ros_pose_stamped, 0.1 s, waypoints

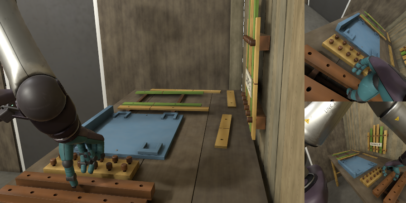R 516 -142 51, 0 0 -100, 1 100 0, 44, tips 15 17 124, 24 76 125, 6 77 125, -10 40 66, -21 39 59. Base. Camera 821 -650 362, -24 94 -26, 97 23 -5
pose: {position: {x: 0.5164, y: -0.1416, z: 0.0511}, orientation: {x: -0.003, y: -1.000, z: -0.001, w: 0.002}}
gripper: {position: 0.0442}
thumb: {thumb_x: 0.0151, thumb_y: 0.0171, thumb_z: 0.1240}
index: {index_x: 0.0236, index_y: 0.0761, index_z: 0.1252}
middle: {middle_x: 0.0060, middle_y: 0.0767, middle_z: 0.1249}
ring: {ring_x: -0.0100, ring_y: 0.0401, ring_z: 0.0664}
little: {little_x: -0.0211, little_y: 0.0390, little_z: 0.0594}
base: {forward: 0.0000, left: 0.0000, turn_left: 0.000}

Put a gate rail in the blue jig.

pose: {position: {x: 0.5163, y: -0.1414, z: 0.0402}, orientation: {x: -0.007, y: -1.000, z: 0.001, w: 0.001}}
gripper: {position: 0.0446}
thumb: {thumb_x: 0.0152, thumb_y: 0.0170, thumb_z: 0.1240}
index: {index_x: 0.0233, index_y: 0.0765, index_z: 0.1249}
middle: {middle_x: 0.0060, middle_y: 0.0768, middle_z: 0.1249}
ring: {ring_x: -0.0099, ring_y: 0.0403, ring_z: 0.0656}
little: {little_x: -0.0206, little_y: 0.0391, little_z: 0.0598}
base: {forward: 0.0005, left: -0.0002, turn_left: 0.000}
